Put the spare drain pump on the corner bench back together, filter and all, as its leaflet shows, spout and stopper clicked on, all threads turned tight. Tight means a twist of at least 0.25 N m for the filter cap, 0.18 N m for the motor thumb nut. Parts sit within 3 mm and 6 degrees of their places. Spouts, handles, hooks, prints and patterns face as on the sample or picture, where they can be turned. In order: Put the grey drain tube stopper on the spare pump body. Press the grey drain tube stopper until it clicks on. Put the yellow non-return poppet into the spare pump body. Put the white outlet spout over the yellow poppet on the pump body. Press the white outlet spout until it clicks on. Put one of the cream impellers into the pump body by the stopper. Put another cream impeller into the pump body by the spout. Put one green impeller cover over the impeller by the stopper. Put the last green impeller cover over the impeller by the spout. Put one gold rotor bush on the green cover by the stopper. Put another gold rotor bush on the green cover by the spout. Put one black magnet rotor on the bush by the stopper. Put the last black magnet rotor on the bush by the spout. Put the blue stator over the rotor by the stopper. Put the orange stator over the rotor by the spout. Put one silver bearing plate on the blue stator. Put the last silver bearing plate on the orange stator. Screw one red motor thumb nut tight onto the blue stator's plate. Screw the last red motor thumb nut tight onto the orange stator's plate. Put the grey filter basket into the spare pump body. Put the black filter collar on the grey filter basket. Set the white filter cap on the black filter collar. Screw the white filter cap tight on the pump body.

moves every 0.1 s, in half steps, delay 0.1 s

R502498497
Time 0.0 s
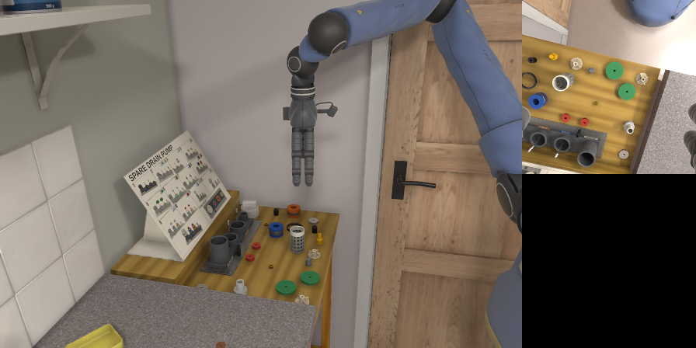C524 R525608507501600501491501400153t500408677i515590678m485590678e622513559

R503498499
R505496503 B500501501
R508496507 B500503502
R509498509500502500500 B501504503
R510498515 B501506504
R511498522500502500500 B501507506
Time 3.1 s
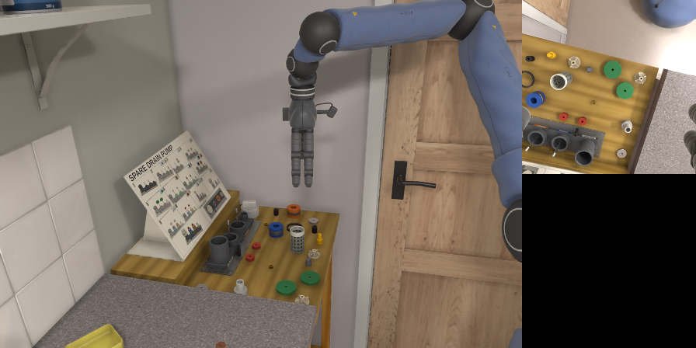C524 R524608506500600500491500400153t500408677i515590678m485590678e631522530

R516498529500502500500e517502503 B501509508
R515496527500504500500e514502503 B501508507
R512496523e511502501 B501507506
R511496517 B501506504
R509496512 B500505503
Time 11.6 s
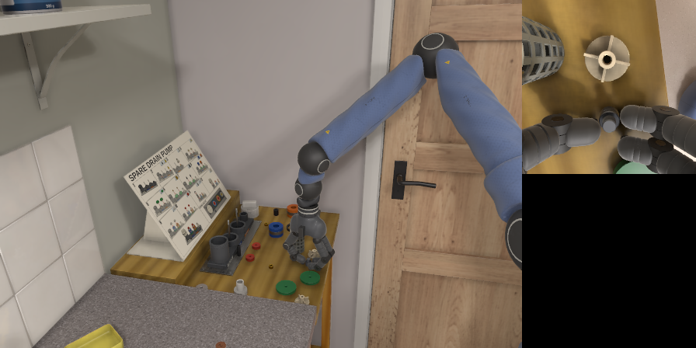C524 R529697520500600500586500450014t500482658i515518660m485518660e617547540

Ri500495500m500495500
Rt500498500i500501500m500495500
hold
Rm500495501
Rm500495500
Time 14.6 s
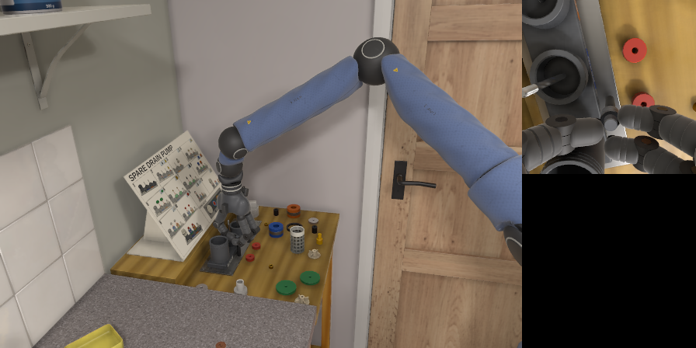C524 R474684534501600500586500449006t500484659i515517660m485507659e574547525

R504496497
hold
hold
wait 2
R504498497
hold
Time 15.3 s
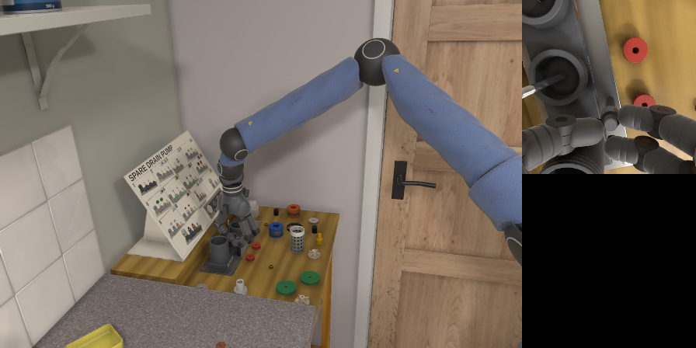C524 R474684534500600501586500449006t500484659i515517660m485507659e575547525

hold
hold
R503502499
R501508498499500502500
R501512498
R503510499
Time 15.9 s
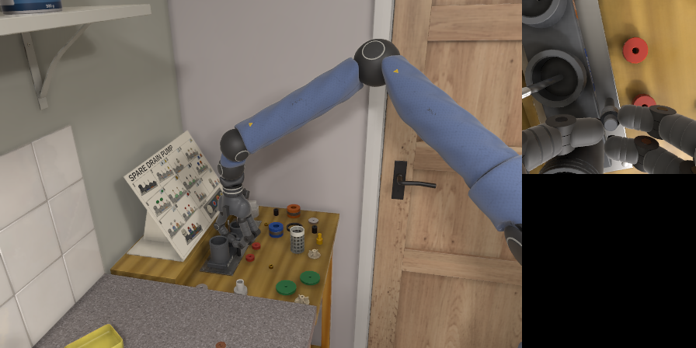C524 R474687534500600500586500449006t500484659i515517660m485507659e575548526

R503504499
R501498498
hold
hold
hold
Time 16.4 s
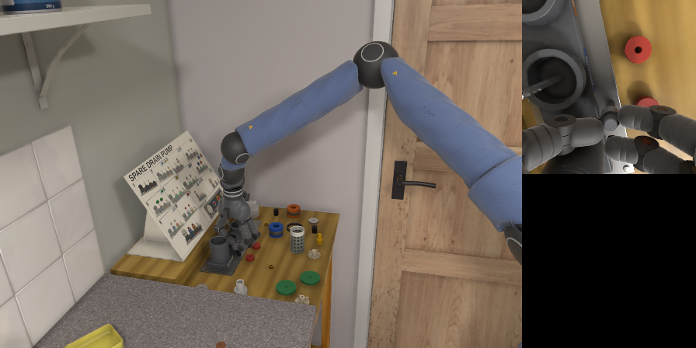C524 R474688534500600500586500449006t500484659i515517660m485507659e575549526

hold
Rt500501499i500497499
Rt500499500i500499500
Rt500498500i500502500m500502500
Rt500497500i500503500m500503500
Rt500496500i500505500m500505500
Rt500493500i500508500m500513501
Ri500505500m500513501
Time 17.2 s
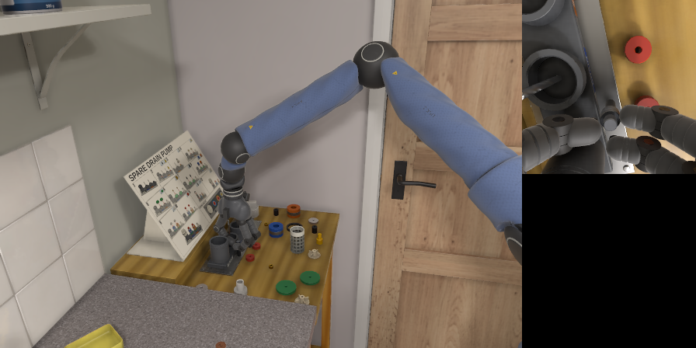C524 R474688534500600500586500449015t500479659i515521661m485512659e575549526

Ri500502500
hold
hold
Rm500501500
hold
R504488497
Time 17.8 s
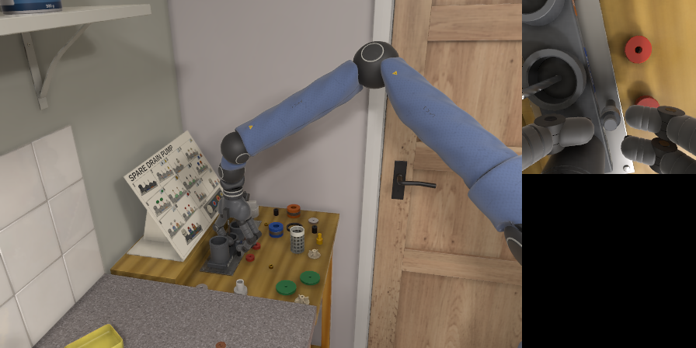C524 R474688534500600500586500449026t500475659i515523660m485522660e575549526

R504474497
R506460497
R512452495
R519464495
R527488492
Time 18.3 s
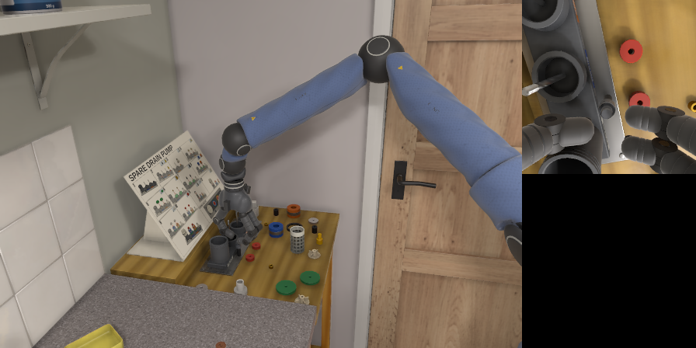C524 R476679533499600500586501449026t500475659i515523660m485523660e579544526

R527512492499500497500
R521522496
R513524498
R506522497
R504518497
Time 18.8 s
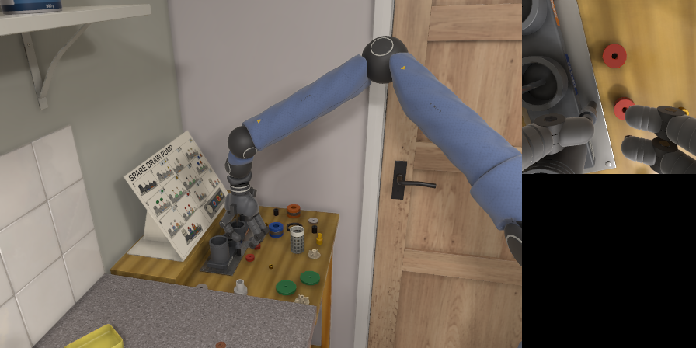C524 R480684533500600500586500449025t500476657i515523660m485523660e580546528

R505520498
R505520498
Rt500499504
hold
Rt500498506
Rt500497507
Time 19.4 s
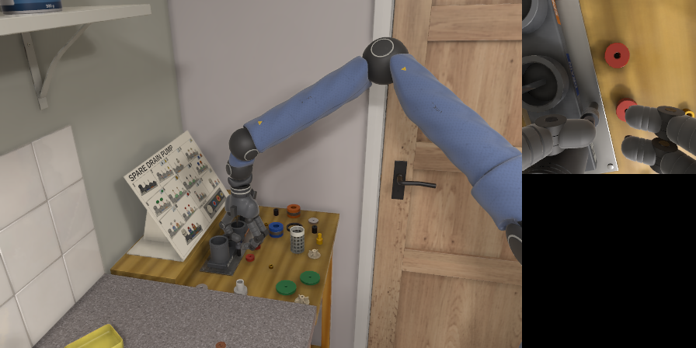C524 R480685533499600501586501449024t500477655i515523660m485523660e580547528

R508510498
R508498498t500496508
R506492497
R506494497
R508488498
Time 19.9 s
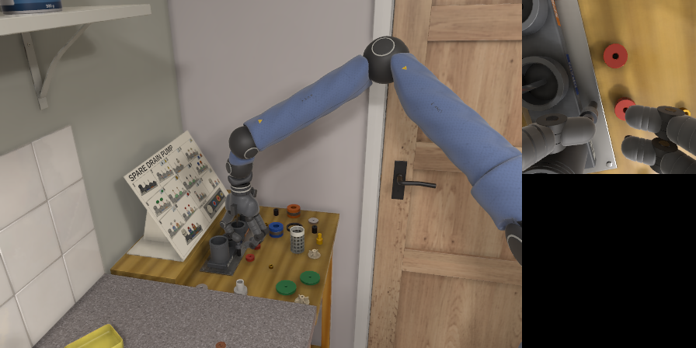C524 R480684533500600500586500449025t500476661i515523660m485523660e581546528

R513472501498502499500t500497503
R531454506500504500500t500498501
R557444513500508500500t500501497
R580446517500510500500t500502496e567466507
R593456522500512500500t500502496e564444488
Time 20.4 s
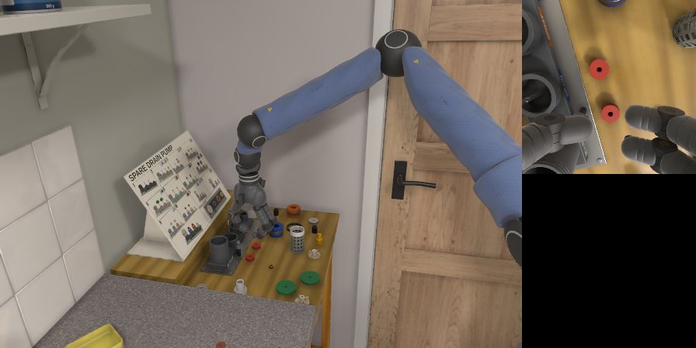C524 R491674536499600500583500444026t500474661i515523660m485523660e594540530

R598466525501514498500e567448487
R602478527499514497500e576474503
R604490528499514497500e581494515
R603498529501514498500e581498515
R604508528501514498500e575500514
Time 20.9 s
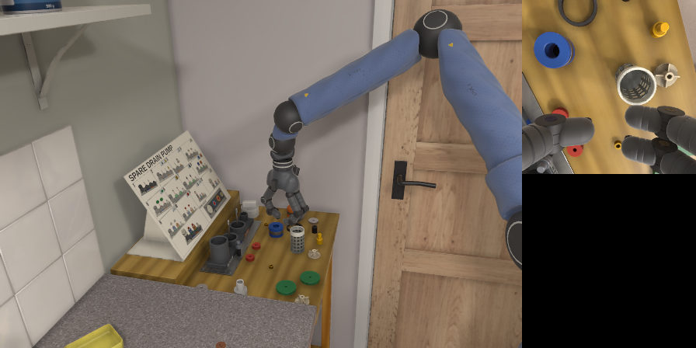C524 R517670543499600500575500434025t500475659i515523660m485523660e617532530

R601518524499514497500e568504513
R593534522501514498500e556512515
R578552520501512498500e539522520
R557558513501508498500e518528521
R530552508e500528521
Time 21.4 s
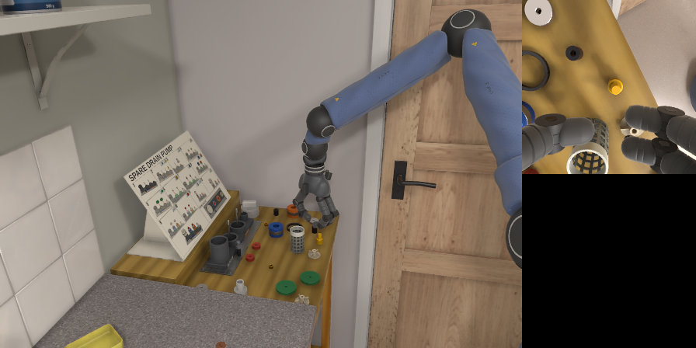C524 R539681549500600500568500426025t500475659i515523660m485523660e632534534

R513534501e491522516
R505514498500500500500e492514510
hold
hold
hold
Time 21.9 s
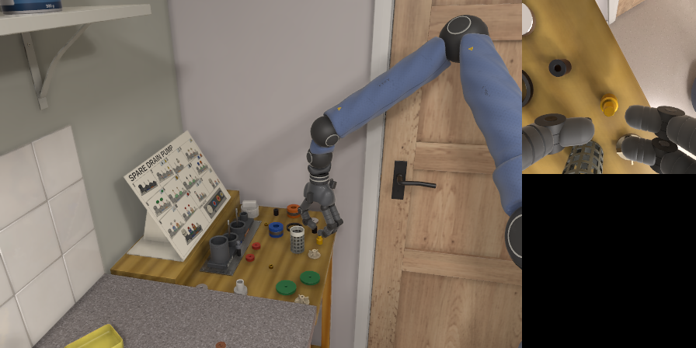C524 R541685550500600500567500426025t500475659i515523660m485523660e632536535

hold
hold
R501498498
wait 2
R502496497
hold
R501498498t500503500i500496500m500497500
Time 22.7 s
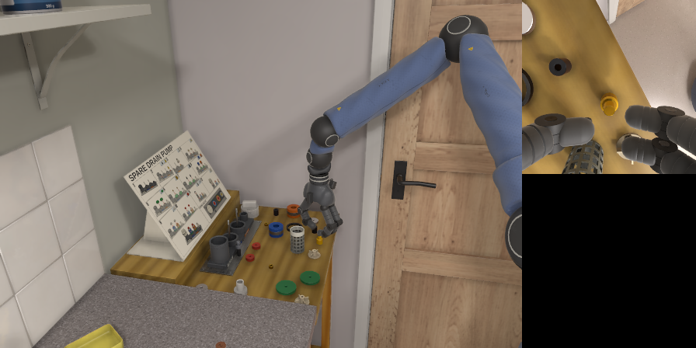C524 R541686549500600500567500426025t500475659i515523660m485523660e632536535

R501510498500502500500t500504498i500496498m500497499
R504524497t500502500i500497500m500498500
R504528497t500504498i500496498m500496499
R503522499t500511495i500491496m500491496
R501512498t500501500i500498500m500499500
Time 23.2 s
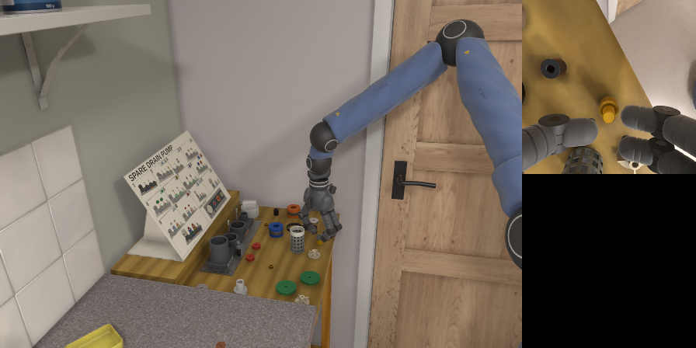C524 R541691550500600500567500426014t500482656i515517658m485517659e630540538

Rt500497502i500502501m500502501
Ri500505503
R504496497t500497502
Rm500501501
hold
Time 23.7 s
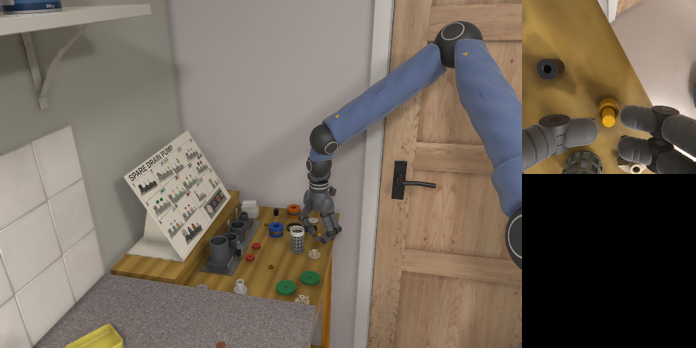C524 R541692550500600500567500426018t500479659i515519660m485519660e630540538

hold
R503496499
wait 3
Rt500506500i500495500m500495500
R503498499
Ri500495500m500495500
Rt500504500i500495500m500495500
Rt500503500i500495500m500495500
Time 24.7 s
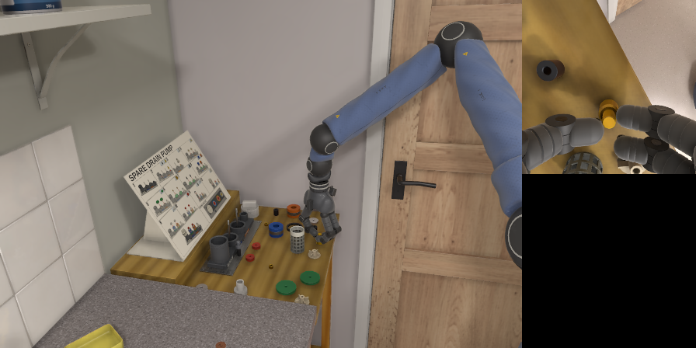C524 R541692550500600500567500426007t500485659i515514660m485514660e630540538

Rt500500499i500498500m500495500
Rt500498500i500500499m500495500
Rt500501499i500498499m500500499
Rt500503499i500497499m500500499
Ri500497499
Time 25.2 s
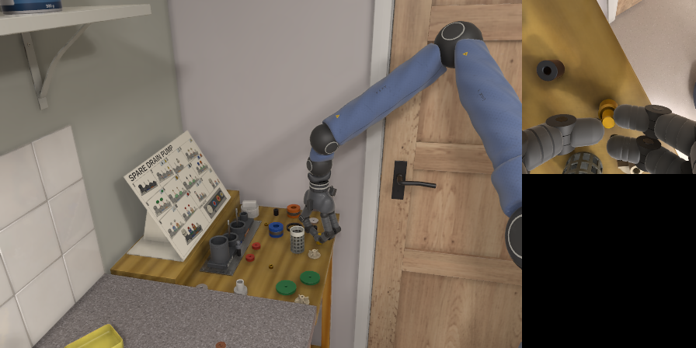C524 R541692550500600500567500426004t500485659i515513660m485509660e630540538

R502488497
R502468497t500503499i500497499m500499500
R495444502
R478422511
R458418522
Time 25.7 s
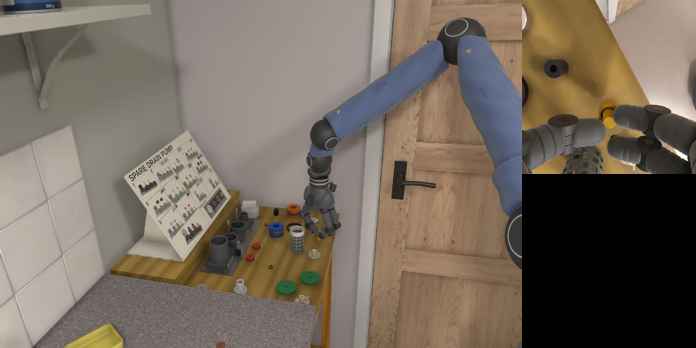C524 R540684550500600500567500426003t500486659i515513661m485509659e632535535

R438432534
R421452543
R412468547
R409480548
R411490549e407526499
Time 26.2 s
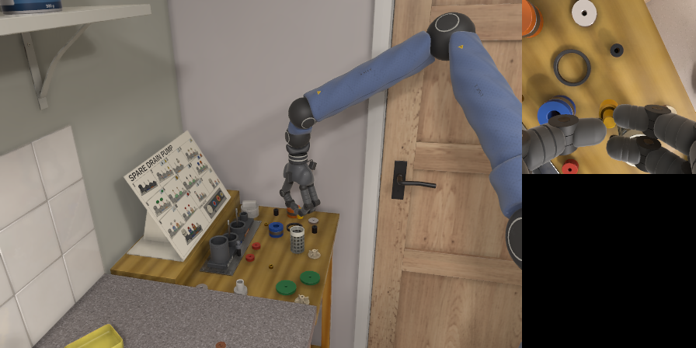C524 R520671560501600499567499425003t500486659i515513661m485509659e615536533

R414494548e411536503
R418500544e418546507
R424504542
R429508541
R431508537
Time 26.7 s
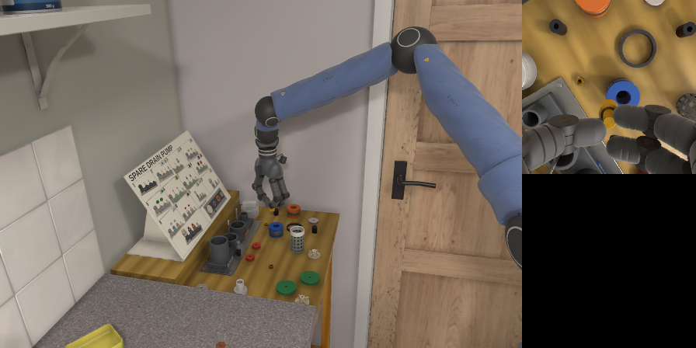C524 R496671574501600499567499425003t500486659i515513661m485509659e593544532

R434512537
R437516536
R439520535
R450520527
R467520518
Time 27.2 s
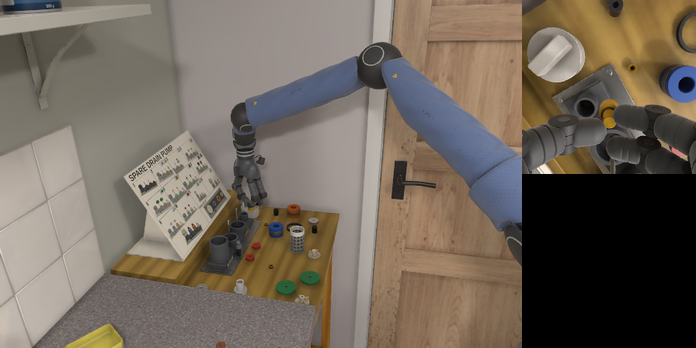C524 R479676583501600499567499426003t500486659i515513661m485509659e572553527

R484510507
R497500501
hold
hold
R501504498502500501500
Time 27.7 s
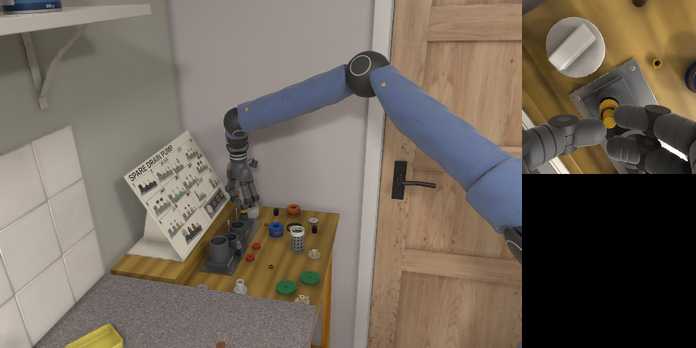C524 R476679584500600500567500426003t500486659i515513661m485509659e570555527

R499512497
R501516498502500501500
R501516498
R504522497
R504526497
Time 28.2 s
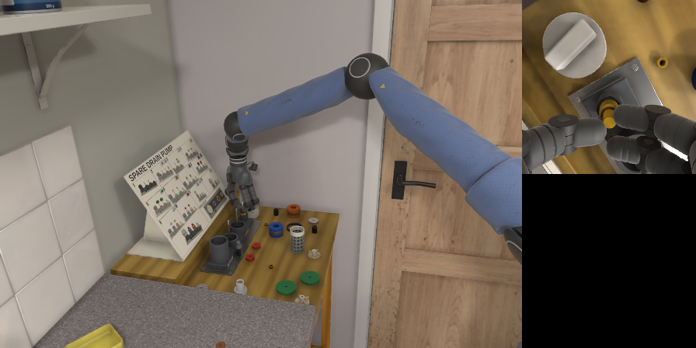C524 R475684584500600501567501426003t500486659i515513661m485509659e570557528

R504518497
hold
R504496497
hold
Rt500501499
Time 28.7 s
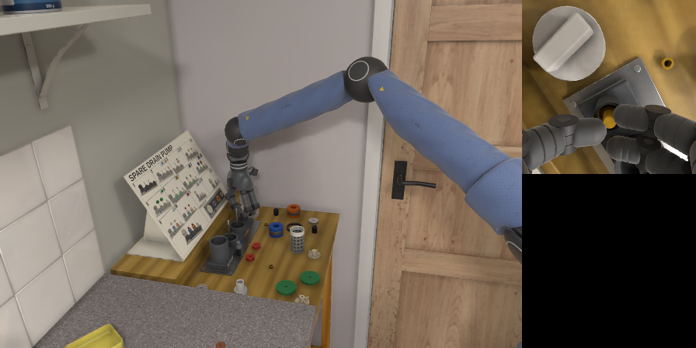C524 R476687584500600501567501426003t500486659i515513661m485509659e570559529

R501496498i500499500
R501494498t500499500i500501500m500501500
Rt500498500i500502500m500503500
R504490497t500496500i500504500m500504500
R504472497t500495500i500505500m500505500
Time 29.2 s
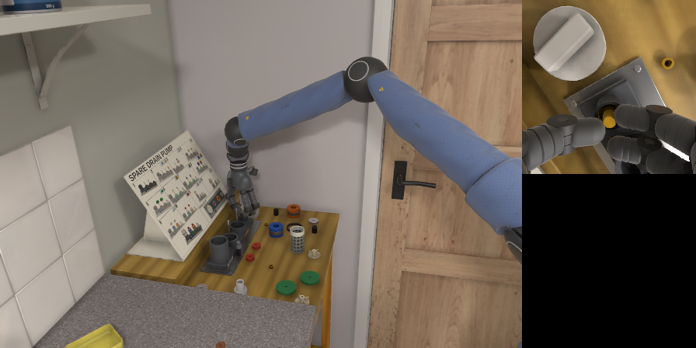C524 R476686584500600501567501426008t500483659i515516661m485512659e570558529

R504448497t500488500i500511499m500514500
R502420488t500485501i500515500m500518501
R503404474500498500500m500516501
R504408447500496500500i500508500
R504428422500492500500
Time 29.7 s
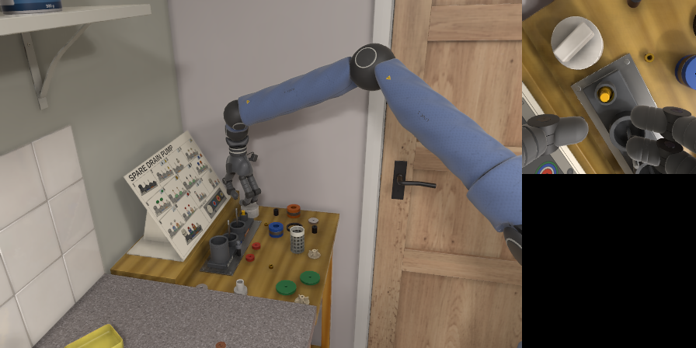C524 R476666577499600501568501427041t500468660i515531661m485530660e574547525

R504452402499490497500t500499499i500501499
R505474393499490497500t500500499
R503492387498490499500
R506504387498490499500
R508512388498490499500
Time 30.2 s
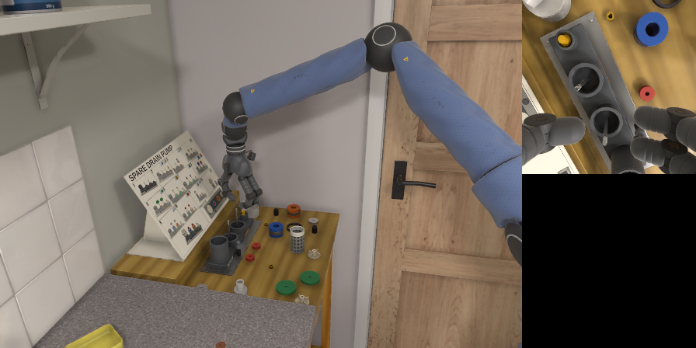C524 R477662552500600501574501433042t500467659i515531660m485531660e581537521

R507516389498490499500
R505522388497490501500
R504526390497490501500
R506528391497490501500
R506532391498490499500
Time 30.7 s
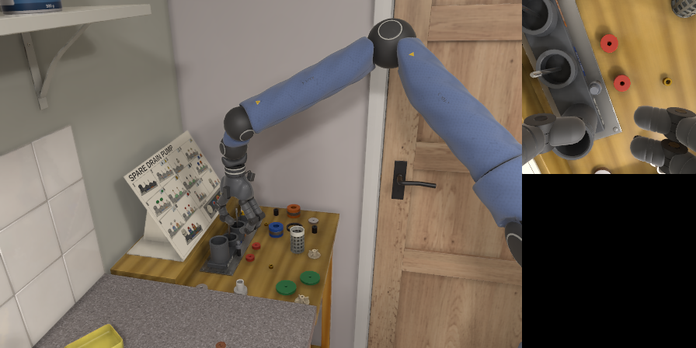C524 R478669523500600501580501440042t500467659i515531660m485531660e581535520

R506536394498490499500
R505540395497492501500
R505542400497492501500
R505542409497492501500
R504536431497494501500
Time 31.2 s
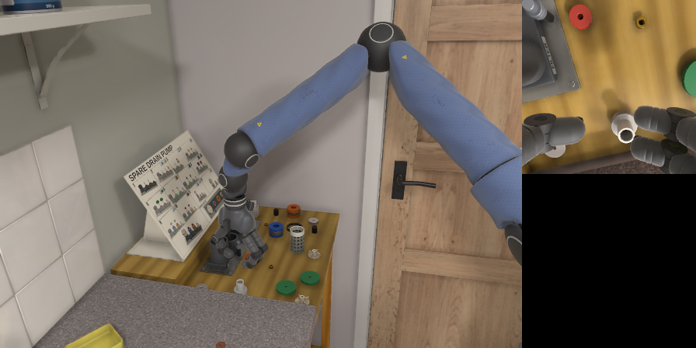C524 R479682495500600501585500447042t500467659i515531660m485531660e573537517

R504530456497496501500
R503516479
R504502493
R504496497500500500500
R503496499
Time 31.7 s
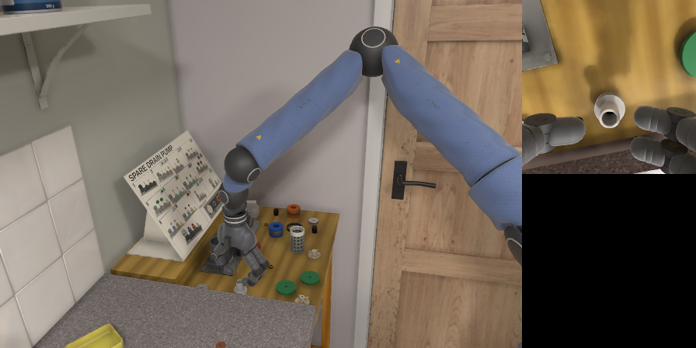C524 R479685491500600500586500448041t500467659i515531660m485531660e570539517

R501498498
R503512499
R503528499
R502540501
R503540499
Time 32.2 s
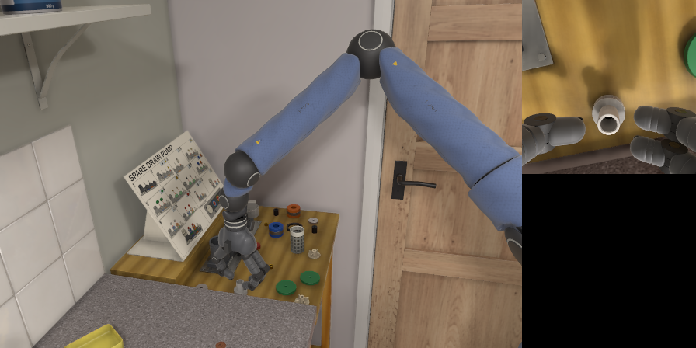C524 R479692491500600500586500448041t500467659i515531660m485531660e568542517

R504534497
R504522497
R503510499
hold
hold
